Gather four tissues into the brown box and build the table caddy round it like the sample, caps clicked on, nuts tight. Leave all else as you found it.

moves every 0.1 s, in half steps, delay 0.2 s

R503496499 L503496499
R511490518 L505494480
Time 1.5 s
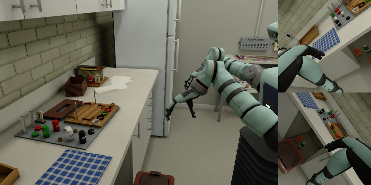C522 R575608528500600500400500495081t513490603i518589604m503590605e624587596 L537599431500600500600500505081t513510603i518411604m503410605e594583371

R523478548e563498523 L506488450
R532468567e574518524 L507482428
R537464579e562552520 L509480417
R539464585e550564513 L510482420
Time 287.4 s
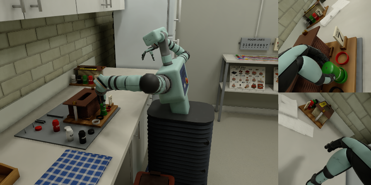C522 R518612712500600500405500530081t513490603i518589604m503590605e599608725 L444638541506600505549502413028t513481604i520441605m505441605e510583477

L503498499t500501500i500499500m500499500
Lt500501500i500498500m500498500
Lt500502500i500497500m500497500
Lt500502500i500497500m500497500
Lt500505500i500494500m500495500
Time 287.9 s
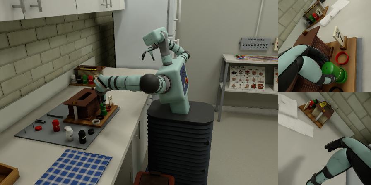C522 R518612712500600500405500530081t513490603i518589604m503590605e599608725 L444638541506600505549502413033t513484605i520438605m505438605e510583477

hold
Lt500503500i500497500
hold
L500494500
L500470500
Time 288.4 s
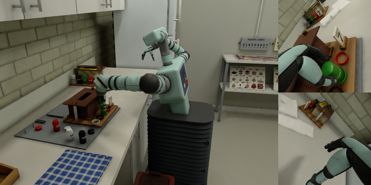C522 R518612712500600500405500530081t513490603i518589604m503590605e599608725 L444638541506600505549502413042t512488605i520433605m505434605e510583477

L503446499
L503458499m500500501
L503484499
hold
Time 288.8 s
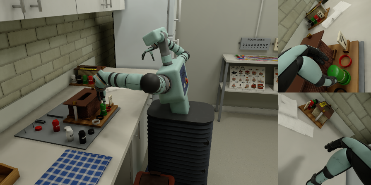C522 R518612712500600500405500530081t513490603i518589604m503590605e599608725 L444631541506600505549502413042t512488605i520433605m505434605e511582477

hold
Le498512496
Le495522493
Le493526492
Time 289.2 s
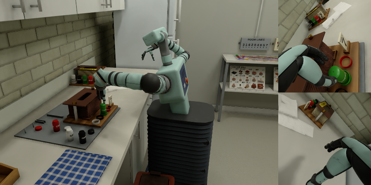C522 R518612712500600500405500530081t513490603i518589604m503590605e599608725 L444631541506600505549502413042t512488605i520433605m505434606e511583476

Le492524493
Le492524493
Le494524494
Le493524496
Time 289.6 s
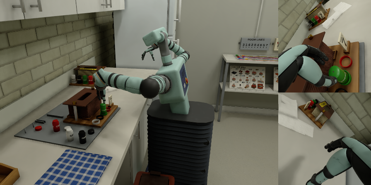C522 R518612712500600500405500530081t513490603i518589604m503590605e599608725 L444631541506600506549502413042t513488605i520433605m505434606e510589475

Le493526496
Le493526496
Le493528496
Le492526498
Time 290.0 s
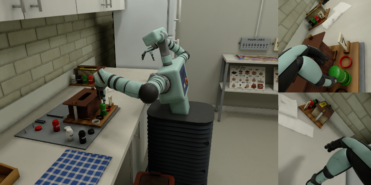C522 R518612712500600500405500530081t513490603i518589604m503590605e599609725 L444631541506600505549502413042t513488605i520433605m505434606e509595474

hold
hold
hold
L497464498500486500500t500503500i500497500m500497500
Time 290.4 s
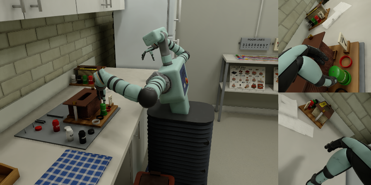C522 R518612712500600500405500530081t513490603i518589604m503590605e599608725 L444631541506600505549502413042t513488605i520433605m505434606e508598473

L488432493500470500500
L469424486499466502500
L446430478497466501500
L426454468497466501500
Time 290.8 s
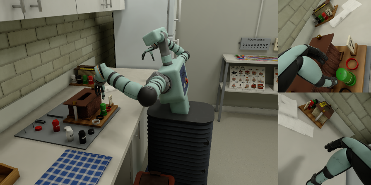C522 R518612712500600500405500530081t513490603i518589604m503590605e599608725 L440619539505600506564502423047t512490605i520431605m505431606e507595474

L413478463497466501500
L408490460499466502500
L408496460499466502500
L408498460496466502500
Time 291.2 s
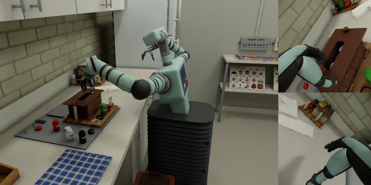C522 R518612712500600500405500530081t513490603i518589604m503590605e599608725 L421613531504600506581500442048t512491605i520430605m505431606e498588478

L408498460496466502500
L408498460496466502500
L408500460496466502500e447472543
L408500460496466502500e445472551
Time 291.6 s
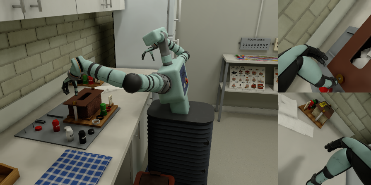C522 R518612712500600500405500530081t513490603i518589604m503590605e599608725 L400613523503600505593499465048t512491605i520430605m505431606e487583485

L408496460496464502500
L408500460496464502500
L408504460496466502500
L411518462496466502500
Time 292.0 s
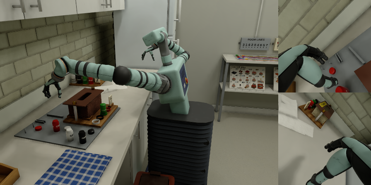C522 R518612712500600500405500530081t513490603i518589604m503590605e599609725 L379613514502600505600498490048t512491605i520430605m505431606e474578498

L421538465496466502500
L441564475494466503500
L463586483494466503500
L485596489496466502500
